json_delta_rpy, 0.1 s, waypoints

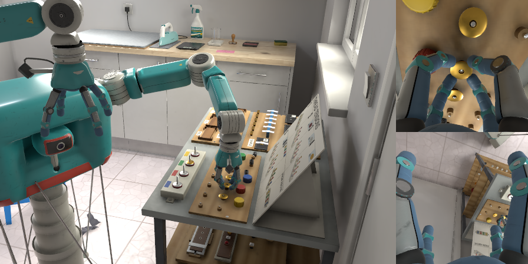R 438 -87 1156, 0 0 -100, 0 100 0, 126, tips 0 -73 123, 72 0 123, 0 72 123, -72 0 123. L 515 344 829, -1 0 -100, -12 -99 0, 24, tips 0 18 123, 19 0 123, 0 -19 124, -18 0 123. Base. Camera 1072 -431 1450, -60 68 -42, 75 67 2

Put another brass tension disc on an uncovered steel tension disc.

{"right": {"position": {"x": -0.8, "y": -0.1, "z": 0.3}, "rotation": {"roll": 0.0, "pitch": -0.1, "yaw": 0.0}}, "left": {"position": {"x": 0.0, "y": -0.6, "z": 8.8}, "grip": 0.06, "thumb": {"thumb_x": 0.0, "thumb_y": -2.2, "thumb_z": -1.4}, "index": {"index_x": -2.1, "index_y": 0.0, "index_z": -1.5}, "middle": {"middle_x": 0.0, "middle_y": 4.7, "middle_z": -3.0}, "ring": {"ring_x": 2.2, "ring_y": 0.0, "ring_z": -1.4}}, "base": {"forward": -0.7, "left": 0.0, "turn_left": 0.0}}
